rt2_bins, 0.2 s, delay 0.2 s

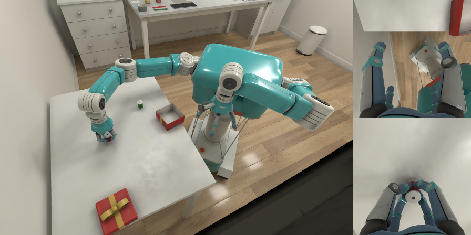R 591 -455 772, -1 -1 -100, 0 100 -1, 12, tips 0 -9 123, 12 0 123, 0 16 123, -13 0 123. L 418 -36 887, 0 0 -100, 0 -100 0, 126, tips 0 73 123, 73 0 123, 0 -73 123, -73 0 123. Camera 903 -53 1432, -62 -19 -77, -35 94 5

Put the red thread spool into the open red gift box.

0 113 141 148 128 128 132 255 128 128 128 129 128 129 128 127 127 128 128 128 128 128 128 128 128 128 0 128 128 128 128 128 128 128 128 128 128 128 128
